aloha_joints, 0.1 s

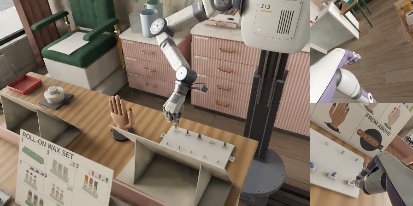R joints 20 63 -56 118 10 -58 75, 468 -292 61, 8 0 -100, 99 -13 8, 0, tips 15 38 125, 17 50 125, 6 44 72, -10 41 64, -21 39 58. L joints 119 63 -93 132 -103 96 -95, 450 250 430, 0 0 -100, -94 -34 0, 96, tips 15 12 123, 21 -106 124, 4 -106 125, -13 -107 122, -28 -104 102. Torso joints 852. Base. Camera 1269 137 913, -65 -43 -62, -50 86 -8
[2.070, 1.099, -1.628, 2.299, -1.792, 1.682, -1.652, 1.00, 0.015, 0.012, 0.123, 0.021, -0.106, 0.124, 0.004, -0.106, 0.125, -0.013, -0.107, 0.122, -0.028, -0.104, 0.102, 0.352, 1.095, -0.972, 2.053, 0.179, -1.016, 1.305, 0.00, 0.015, 0.038, 0.125, 0.017, 0.050, 0.125, 0.006, 0.044, 0.072, -0.010, 0.041, 0.064, -0.021, 0.039, 0.058, 0.852, 0.000, 0.000, 0.000]

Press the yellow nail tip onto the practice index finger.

[2.069, 1.097, -1.629, 2.299, -1.793, 1.682, -1.650, 1.00, 0.015, 0.012, 0.123, 0.021, -0.106, 0.124, 0.004, -0.106, 0.125, -0.013, -0.107, 0.122, -0.028, -0.104, 0.102, 0.408, 1.187, -0.940, 2.098, 0.308, -1.008, 1.257, 0.00, 0.016, 0.049, 0.121, 0.018, 0.046, 0.122, 0.006, 0.044, 0.069, -0.010, 0.040, 0.061, -0.020, 0.040, 0.055, 0.853, 0.000, 0.000, 0.000]
